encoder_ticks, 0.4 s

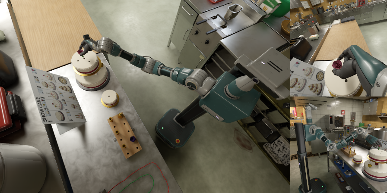R joints 2 62 53 78 12 -74 88, 342 -841 1127, 66 -39 -64, -51 -86 0, 17, tips 15 25 125, 15 68 126, 6 45 67, -10 41 59, -22 40 54. Torso joints 708. Base. Camera 567 -173 1822, -35 -21 -91, -65 75 8
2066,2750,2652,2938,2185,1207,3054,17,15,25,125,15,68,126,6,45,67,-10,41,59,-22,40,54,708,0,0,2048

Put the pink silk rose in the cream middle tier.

2064,2741,2650,2938,2178,1214,3058,2,15,30,124,15,63,125,6,45,67,-10,41,60,-21,40,54,708,0,0,2048
